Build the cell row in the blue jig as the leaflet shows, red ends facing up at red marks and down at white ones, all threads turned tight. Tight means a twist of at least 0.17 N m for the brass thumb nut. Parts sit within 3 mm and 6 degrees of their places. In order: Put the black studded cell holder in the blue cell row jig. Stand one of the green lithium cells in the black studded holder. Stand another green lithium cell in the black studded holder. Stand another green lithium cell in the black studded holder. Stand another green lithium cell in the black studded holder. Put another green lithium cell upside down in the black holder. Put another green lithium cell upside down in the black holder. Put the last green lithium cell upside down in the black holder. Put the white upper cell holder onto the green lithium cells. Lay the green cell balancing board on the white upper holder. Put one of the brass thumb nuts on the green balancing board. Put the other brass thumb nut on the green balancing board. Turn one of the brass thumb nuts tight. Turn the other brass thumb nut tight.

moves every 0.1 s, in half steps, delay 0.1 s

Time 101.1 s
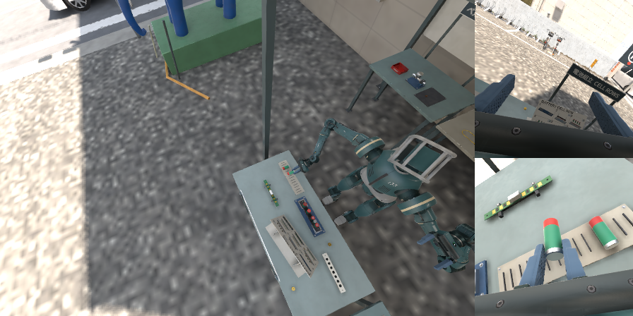C563 R575910404428566477486518597025e649842476 L686773242410508457456473586110e753834233

R516466436487522469500
R518468436487522469500
R519470433487522471500
R519472433488522472500
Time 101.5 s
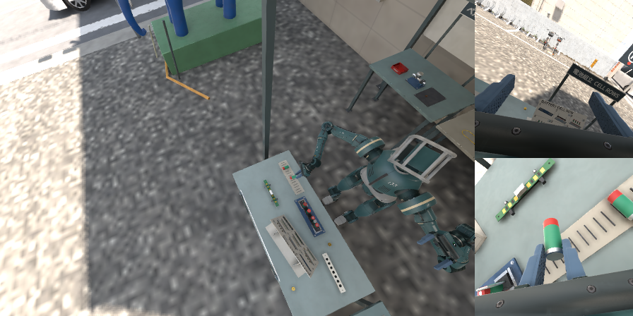C563 R580902389443580481510530595025e640846467 L685773242410508457456473586110e753834233

R519474431487522471500
R519476431487522471500
R519478431486524473500
R520478429486524473500e463506438
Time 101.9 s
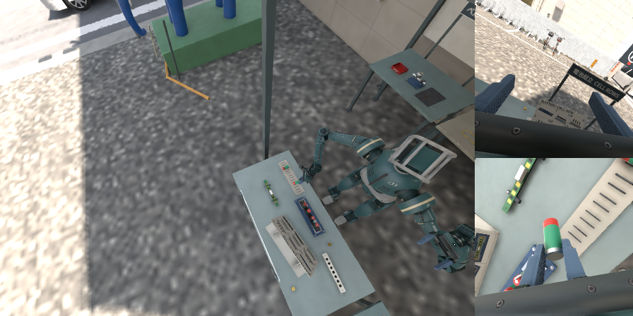C563 R583897377456588481529533590025e633849458 L686773242410508457456473586110e753834233

R520482429488522472500
R519482427487520471500
R521486426486522471500
R520486424486522473500
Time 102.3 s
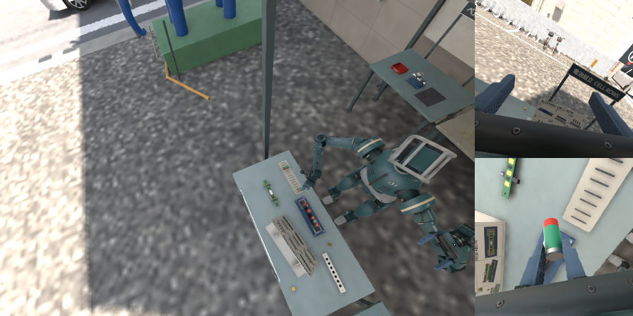C563 R588893361472594479550533580025e626850444 L686773242410508457456473586110e753834233

R521490426488522472500
R520492424487522471500
R520494424487522471500
R520498424486522473500
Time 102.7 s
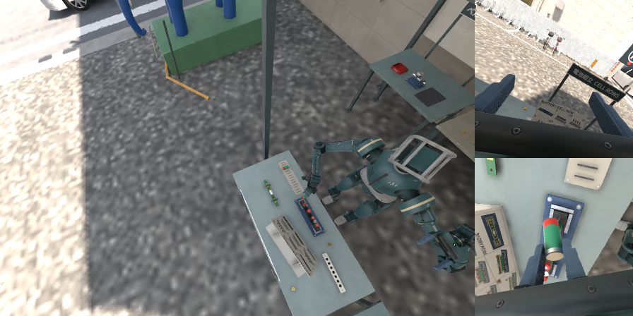C563 R592891345489596473569527567025e622853430 L686773242410508457456473586110e753834233

R518500425486522473500
R518506425487524471500
R519512427487522471500
R517522432486522473500
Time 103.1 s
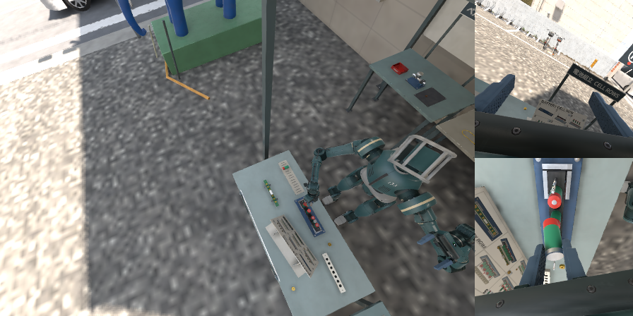C563 R596891329504593465584516552025e622856417 L686773242410508457456473586110e753834233

R514528442487520475500
R511528460491516480500
R506526478495512487500
R501516493
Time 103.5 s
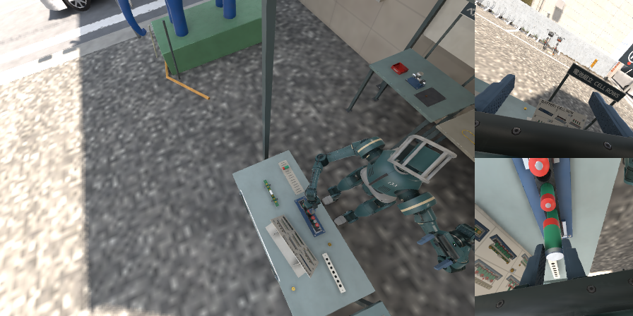C563 R599896317516588456592503539025e624860408 L685773242410508457456473586110e753834233

R499506498497502499500
hold
hold
R499500503502500499500
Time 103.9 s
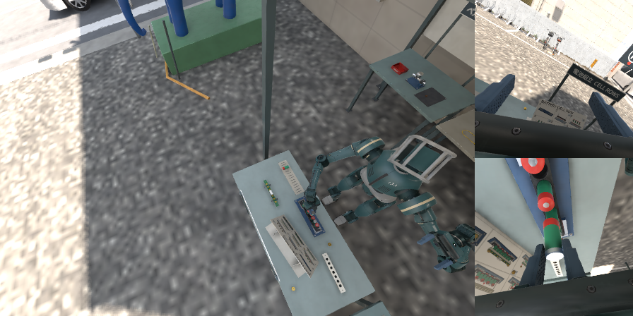C563 R599898315517587454593501536025e625862407 L686773242410508457456473586110e753834233

R500504504501500497500
R501508502
R501512502
R500516500
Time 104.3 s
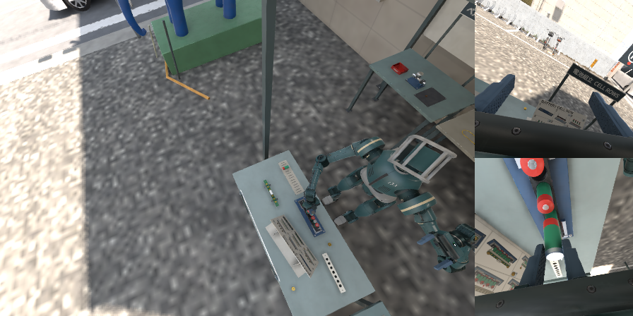C563 R599900316518587454593500536025e625862407 L686773242410508457456473586110e753834233

R500524500
R500536500
R500546500
R500550500
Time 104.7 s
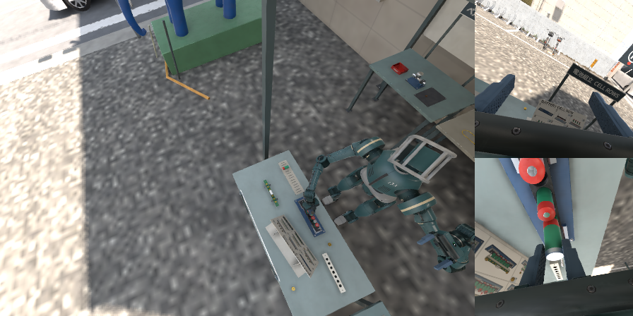C563 R599905316518587454593500536025e626864407 L686773242410508457456473586110e753834233

R500544500
R500534500
R501526502
R500518500
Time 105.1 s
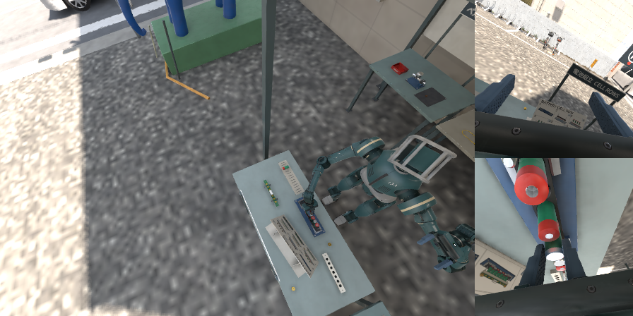C563 R599915316518587454593500536025e629868406 L686773242410508457456473586110e753834233

R500512500
R500506500
hold
hold
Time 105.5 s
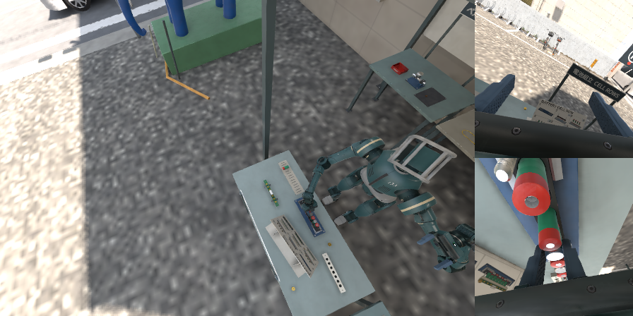C563 R599917316518587454593500536025e629868406 L686773242410508457456473586110e753834233

R500502500500500500510
hold
hold
hold
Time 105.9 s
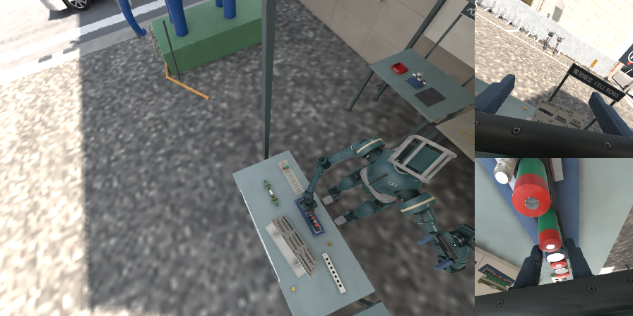C563 R599917316518587454593500536035e629868406 L686773242410508457456473586110e753834233

R499484503
R497458508501498502500
R492444523500492511500
R488452544497486523500e486482558
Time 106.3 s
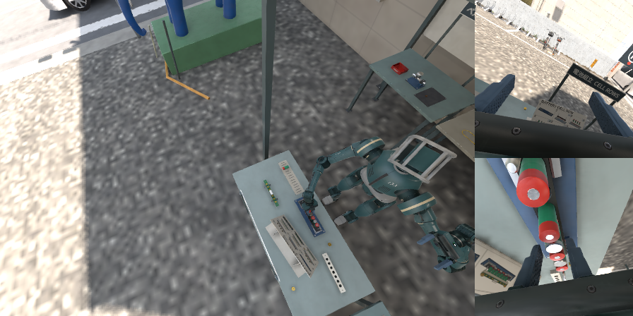C563 R599912317517587454593502538035e628867407 L685773242410508457456473586110e753834233

R487468562495482530500
R487480571496478532500
R485490572498478531500
R484494574501478532500
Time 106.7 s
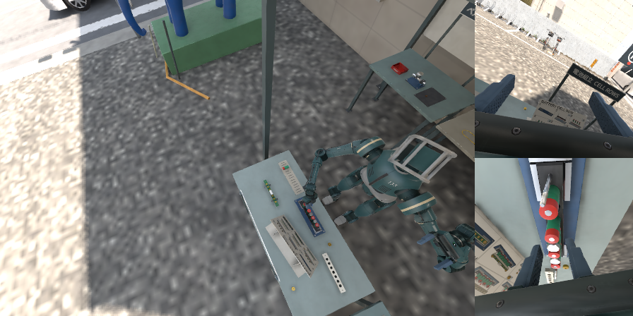C563 R596905330504588454584523550035e627864422 L686773242410508457456473586110e753834233

R486498575501478532500
R487500577501478534500
R485500576503480533500
R485502576505480533500
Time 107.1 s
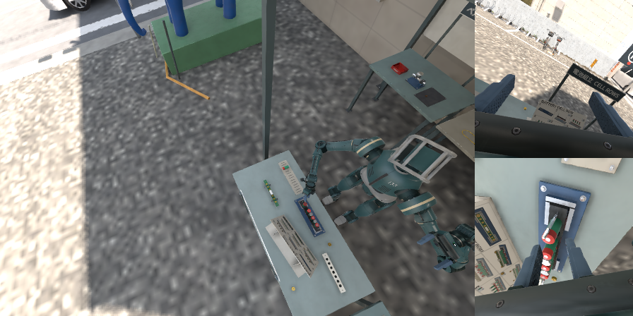C563 R593905346489588454567541562035e630863439 L686773242410508457456473586110e753834233

R485504576505478533500
R485506576507478532500
R485506576509480531500
R486506575509480531500
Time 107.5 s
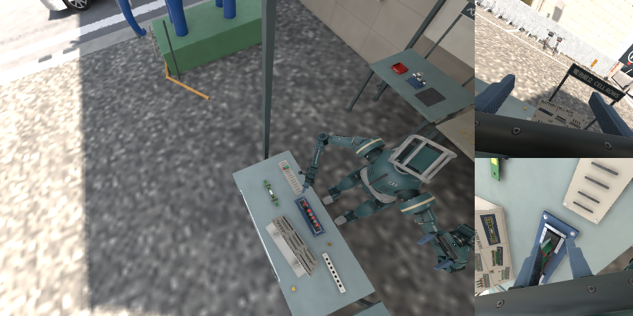C563 R590906363475586455545552573035e636858454 L686773242410508457456473586110e753834233

R487506577510480533500
R485508578511480532500
R485508576513482531500
R483510577513482531500
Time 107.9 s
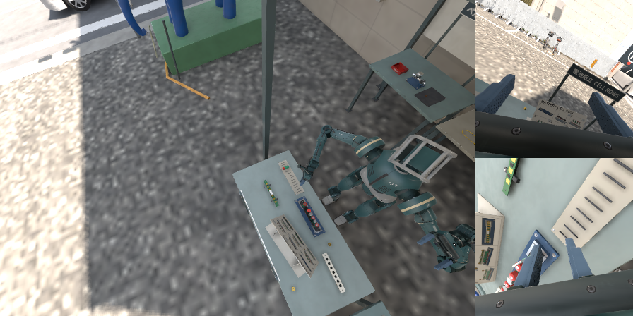C563 R586907381459581458518553583035e645850470 L686773242410508457456473586110e753834233

R485510576515482531500
R483510579516482532500
R483510577518484532500
R483512577517484530500
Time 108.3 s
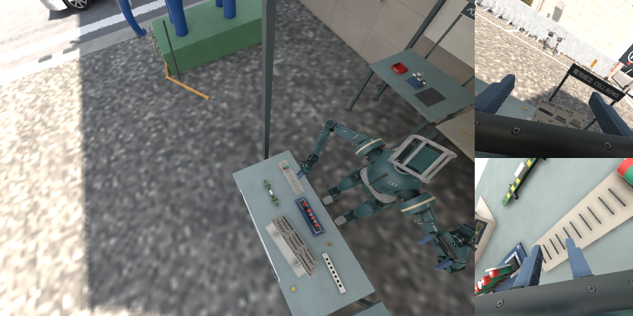C563 R583909398446575461495544590035e652842478 L686773242410508457456473586110e753834233

R482514575519484529500
R483514577521486530500
R482516575521486530500
R479518574521486530500
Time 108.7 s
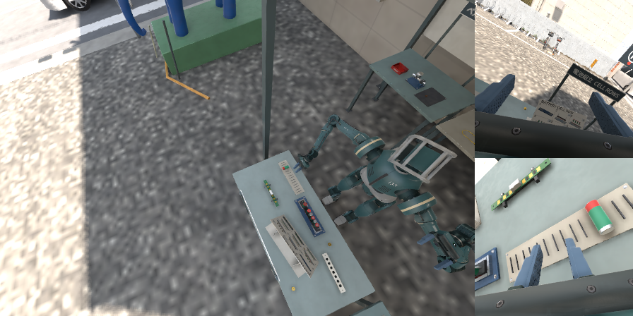C563 R579912412436568464479529593035e656837481 L686773242410508457456473586110e753834233

R477522568523486529500
R476526562523488529500
R476528547521490524500
R479528528516494517500
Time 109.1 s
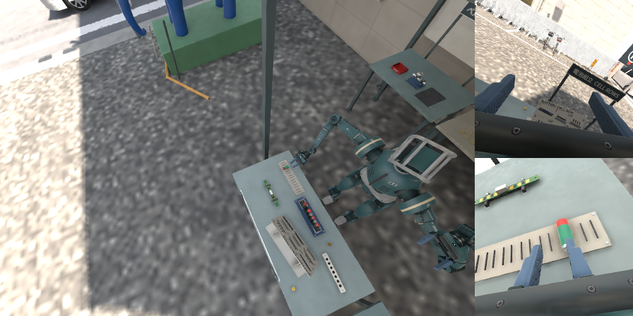C563 R575917426426559468466508594035e659837483 L686773242410508457456473586110e753834233

R485518511509496511500
R494510502
hold
R500500500501500502500
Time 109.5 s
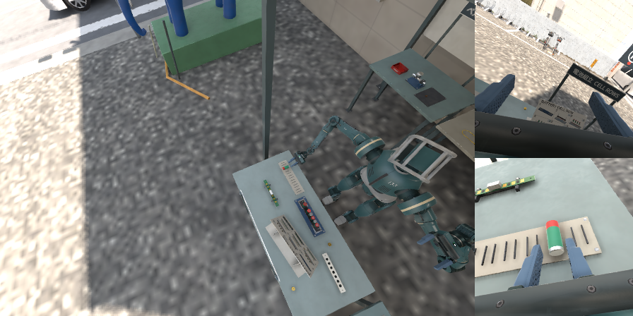C563 R572921428423556470464501593035e659842482 L686773242410508457456473586110e753834233

hold
hold
hold
R492512497
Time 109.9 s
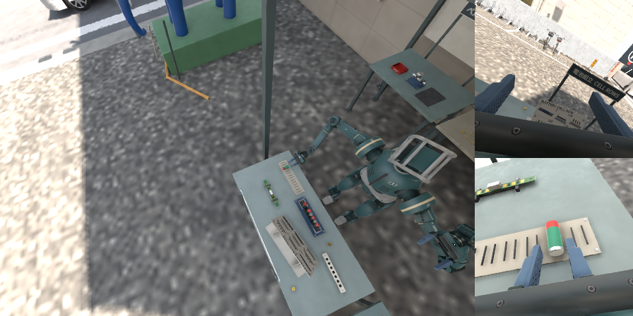C563 R572921428423555470464500593035e659842482 L686773242410508457456473586110e753834233

R486524493
R483530492499500498500
R484526494
R488520497
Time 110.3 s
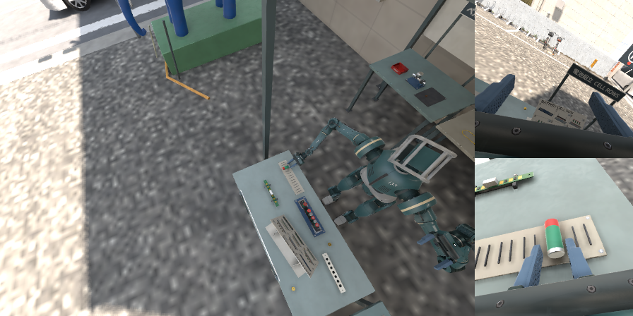C563 R569926427423556469464501593035e658848480 L685773242410508457456473586110e753834233

R492514497
R497510497
hold
hold
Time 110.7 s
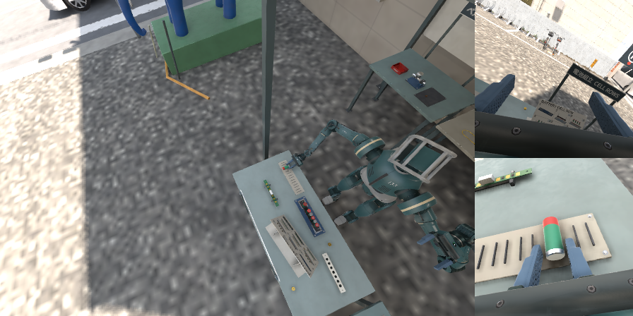C563 R568928426423556470464501593035e658850478 L686773242410508457456473586110e753834233

R500500500500500500481
hold
hold
hold
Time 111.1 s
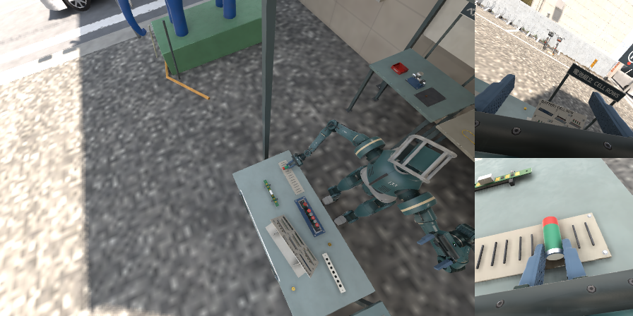C563 R568928426423556470464501593026e658850478 L686773242410508457456473586110e753834233

hold
hold
R502476499499502498500
R503450497497504493500
R513436490493512483500
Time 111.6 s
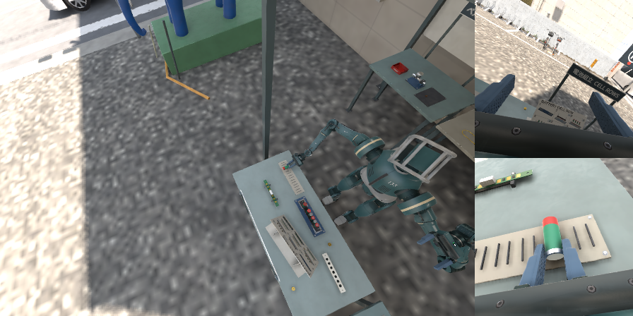C563 R568925426423557470465502594025e657849479 L685773242410508457456473586110e753834233

R526438480490518476500
R535448470488522472500
R538452462487522471500
R541456454487522469500
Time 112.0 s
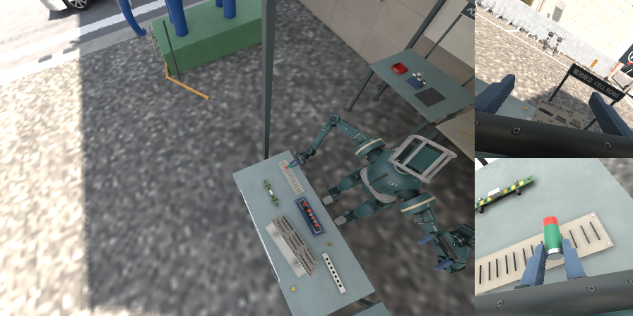C563 R574913421431568475478513597025e656836482 L686773242410508457456473586110e753834233

R542456450487522469500
R540460446487524471500
R537462445487524471500
R536464441487522471500
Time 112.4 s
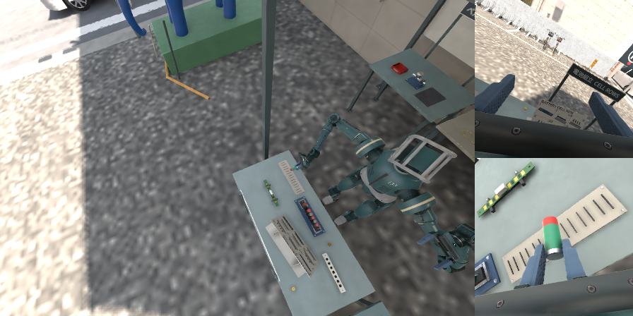C563 R583904411443580479499525597025e655834481 L686773242410508457456473586110e753834233

R534466438486522471500
R531470435486522471500
R528472434487522471500
R527472430487522471500
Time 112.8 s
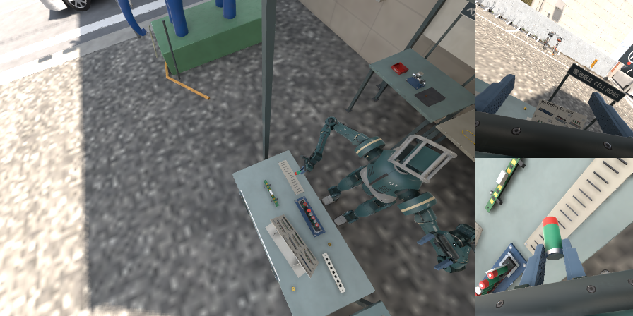C563 R590897398458588479521532592025e649838477 L686773242410508457456473586110e753834233

R524476429488522472500
R521478428487524471500
R519482427487524471500e455522445
R515484424486522471500
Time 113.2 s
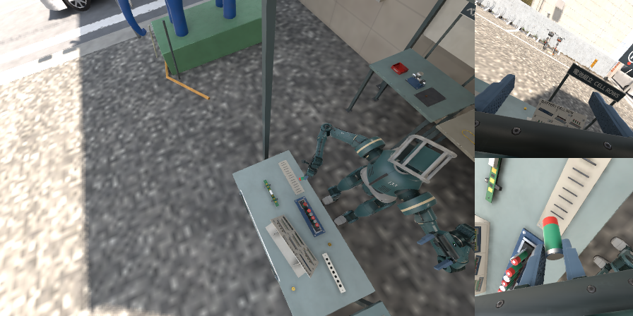C563 R595892383474594476543533584025e640845467 L686773242410508457456473586110e753834233

R512486421486522473500
R510490422488522472500
R508492421487522471500
R503496420486522471500
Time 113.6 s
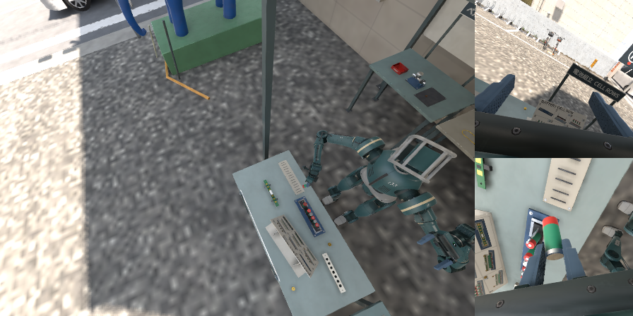C563 R598889366490595470563529572025e631850454 L686773242410508457456473586110e753834233

R499498422486522473500
R499502420487522471500
R495506422487522471500
R491512423486522473500
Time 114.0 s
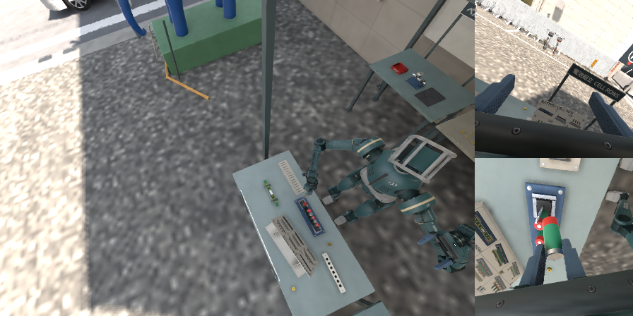C563 R598889349506592462579520559025e626854440 L686773242410508457456473586110e753834233

R490516426486524473500
R488526431488522472500
R488530440489520474500
R490530461491516480500
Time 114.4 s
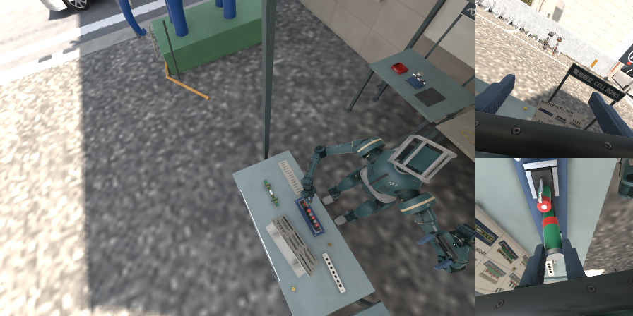C563 R595894334517586452590507544025e624859426 L686773242410508457456473586110e753834233

R493526479492512486500
R497514493
R501506497499502498500
hold
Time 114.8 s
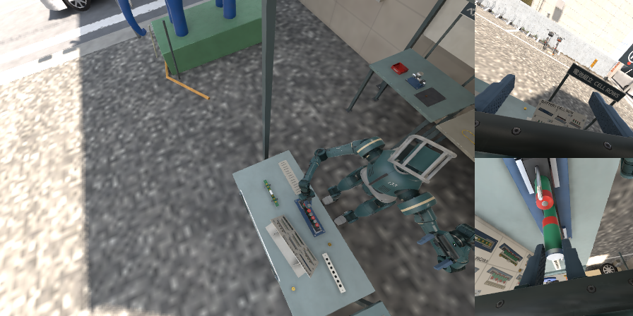C563 R594898329521582446593500537025e625862421 L685773242410508457456473586110e753834233

hold
R498504501
R498512501501500502500
R500522500
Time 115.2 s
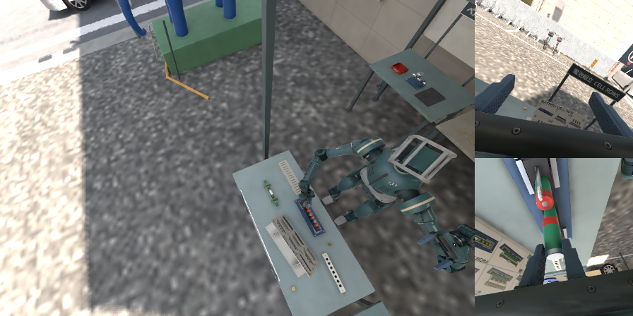C563 R594899329521582447593500537025e625862421 L686773242410508457456473586110e753834233

R501530502
R501540502
R500546500
R500546500
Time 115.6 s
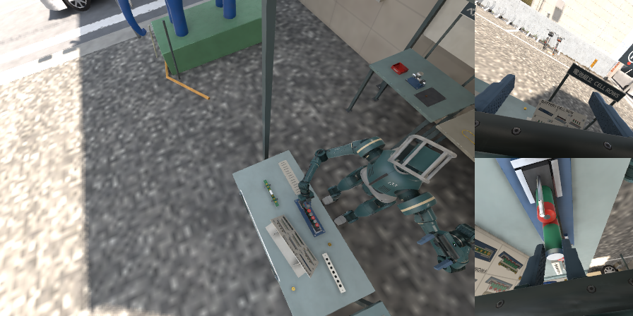C563 R594906330520582447593501537025e627864420 L686773242410508457456473586110e753834233

R500544500
R500536500
R500526500
R500518500
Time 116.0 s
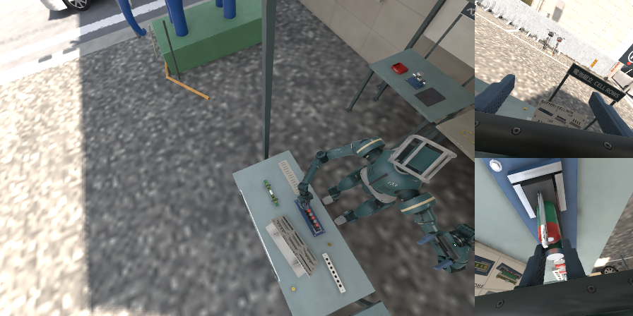C563 R594915329520582447593501537025e629868419 L685773242410508457456473586110e753834233

R500512500
R500506500
hold
hold
R500502500500500500510
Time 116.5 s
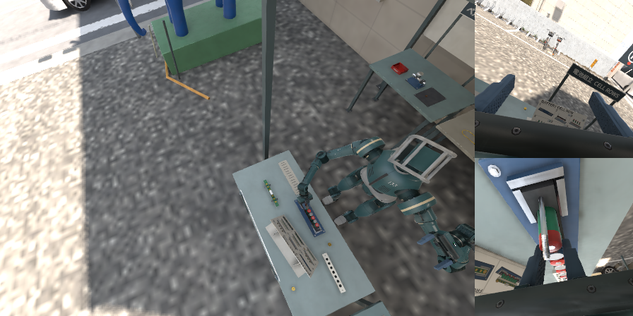C563 R594917329520582447593501537025e629869418 L686773242410508457456473586110e753834233

hold
hold
hold
R499484503
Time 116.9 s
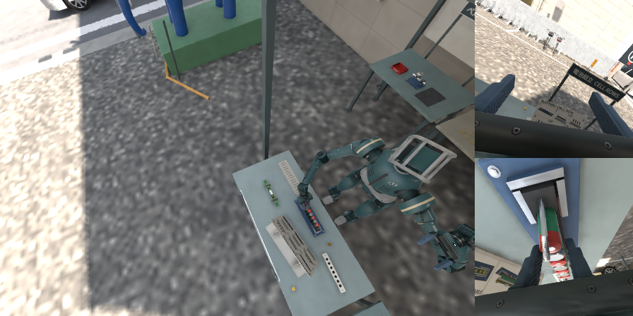C563 R594917329520582447593501537035e629869418 L686773242410508457456473586110e753834233

R497458508e487480514
R496438526500500500525
R501432554
R508440581
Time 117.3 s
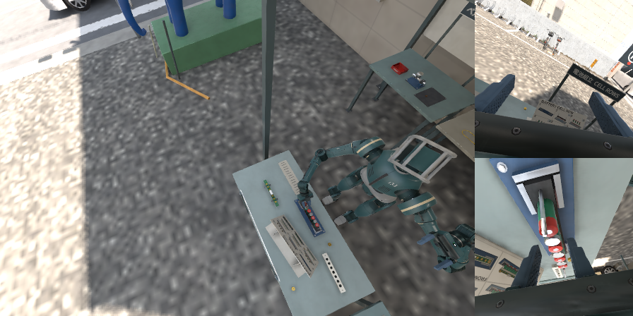C563 R594908333520582447593501537044e628865422 L686774242410508457456473586110e753834233

R514458599
R518476608
R516486610
R516492610
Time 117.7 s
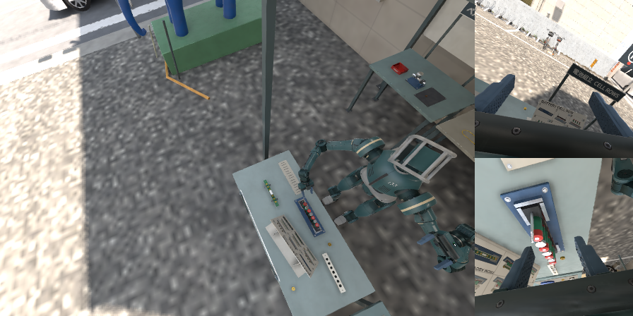C563 R597900358520582447593501537060e632861446 L686773242410508457456473586110e753834233

R518494608
R518492610
R519490605
R514490590
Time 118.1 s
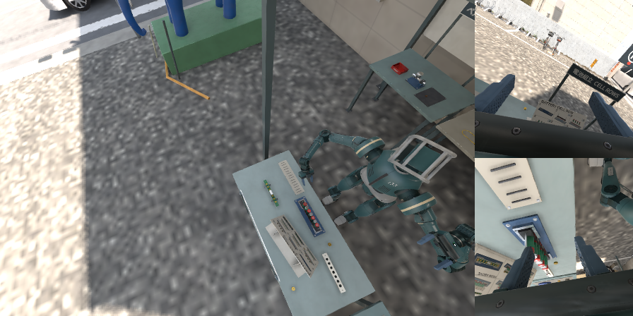C563 R601898380520582447593501537060e642855464 L686773242410508457456473586110e753834233

R510492565
R506494539e514472527
hold
R500498504
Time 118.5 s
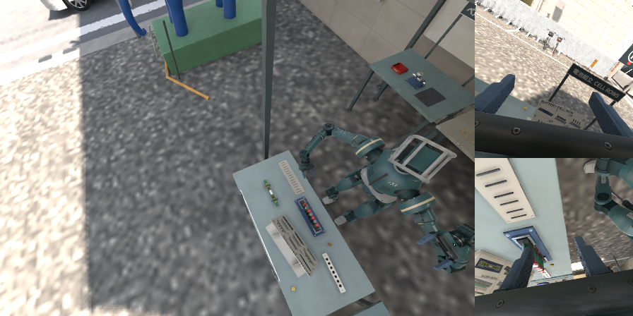C563 R602897390520582447593501537060e646850471 L686774242410508457456473586110e753834233

R500500500
hold
B504499500
B514498500
B528496500
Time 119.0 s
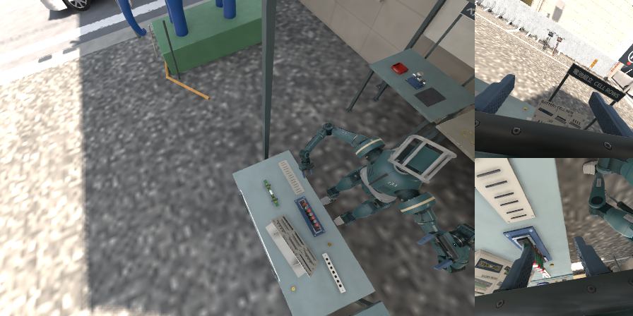C563 R602896390520582447593501537060e645849471 L685773242410507457456473586110e753834233

B541494500
B552492500
B558491500
B560491500
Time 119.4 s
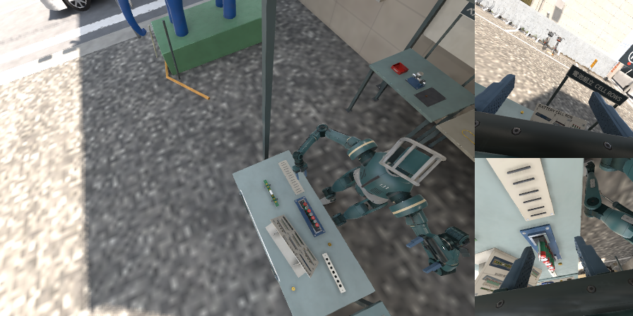C563 R583897386520582447593501537060e623849466 L666773238410507457456473586110e731834228

B558492500
B552493500
B543494500
B531495500
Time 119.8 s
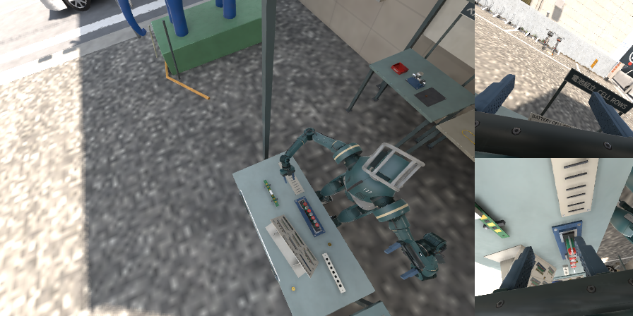C563 R561897380521582447593500537060e605849462 L644774233410508457456473586110e713834224

B517497500
hold
hold
hold
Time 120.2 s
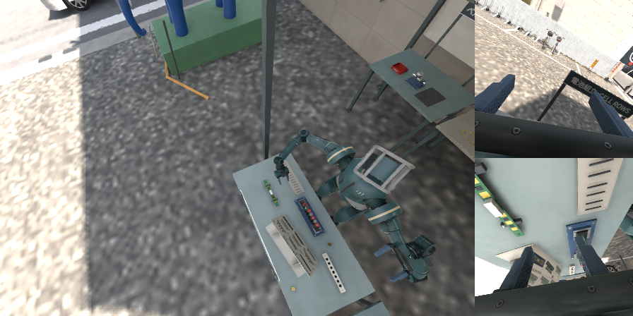C563 R552897379521582447593500537060e596849460 L636774231410508457456473586110e704834222

hold
hold
hold
hold
